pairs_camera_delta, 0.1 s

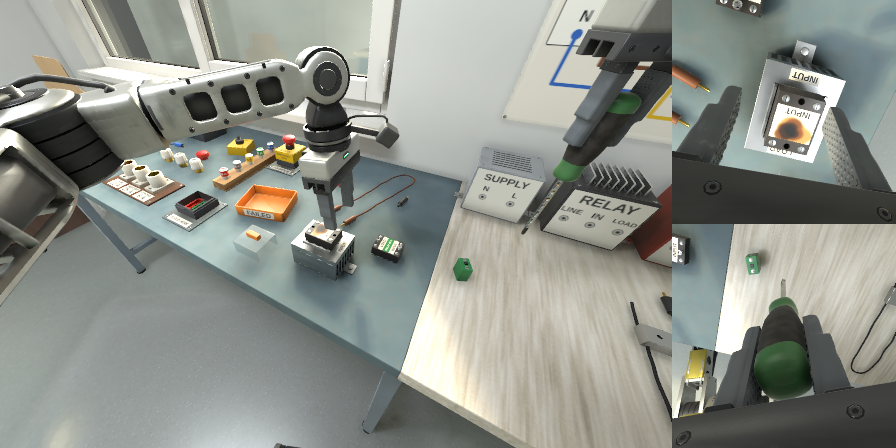R 300 -105 280, 0 74 67, 100 0 0, 29. L 6 -24 434, 12 78 62, -44 60 -67, 62. Base. Head 6 42. Camera 398, 0 -74 -67

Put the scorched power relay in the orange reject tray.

R: position x=+0 y=+0 z=-1 grip=-10 | L: position x=-33 y=+0 z=+0 rotation rx=-1.0 ry=+3.1 rz=+0.7
